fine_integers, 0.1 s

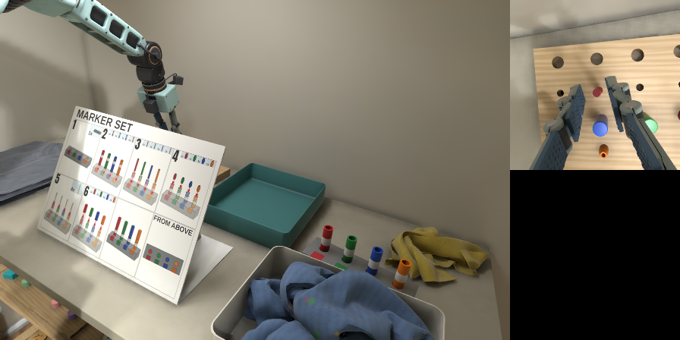R 735 200 110, 34 3 -94, 11 -99 0, 30. Base. Camera -10 -490 494, 80 41 -44, 48 -87 6
73542,19962,10985,-30747,-1682,-5444,3005,0,0,0

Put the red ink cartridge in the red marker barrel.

73636,19994,9685,-30747,-1679,-5443,3003,1,-12,0
